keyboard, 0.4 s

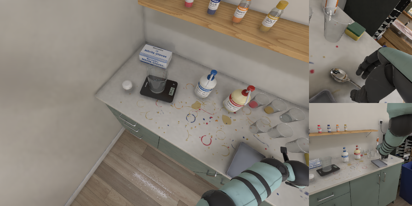R 593 690 -11, 2 100 8, 97 0 -23, 33, tips 15 23 124, 23 70 125, 5 71 125, -13 71 121, -33 71 110. Base. Camera 724, 0 89 45, 100 0 0

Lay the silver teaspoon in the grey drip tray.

> f10 x1
